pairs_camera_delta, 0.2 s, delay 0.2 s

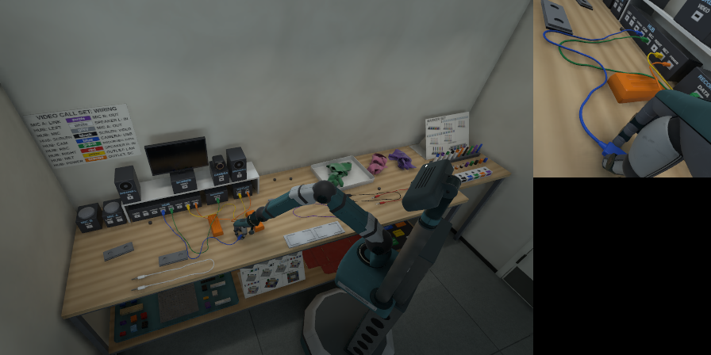R -146 317 1557, -11 83 55, -86 -36 36, 6, tips 16 31 124, 16 59 126, 7 45 62. Base. Camera 1282, 3 -75 -66

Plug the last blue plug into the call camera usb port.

position x=-1 y=+0 z=+4 rotation rx=+11.1 ry=-8.6 rz=-13.0 grip=-6 thumb thumb_x=+1 thumb_y=+10 thumb_z=-3 index index_x=+2 index_y=-9 index_z=-3 middle middle_x=+0 middle_y=+0 middle_z=+1 | base forward=+0 left=+0 turn_left=+0.0
